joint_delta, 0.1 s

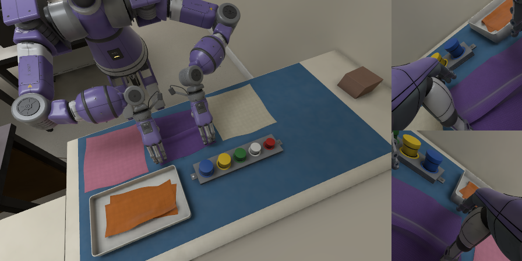R joints 100 14 -98 105 -150 87 -83, 486 60 35, 5 0 -100, 100 0 5, 95, tips 14 -6 125, 21 101 126, 4 107 125, -13 106 122. L joints 74 68 -70 124 29 -62 67, 478 239 35, 4 1 -100, -100 0 -4, 96, tips 14 9 123, 21 -106 124, 4 -106 125, -12 -107 122. Torso joints 410. Base. Camera 869 133 674, -53 11 -84, 34 94 -9

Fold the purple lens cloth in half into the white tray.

R506500505505507507498501t501495499i500504498m500500500r500500500 L506504505506512494495500t501503500i500500500m500500500r500500500 B500500500
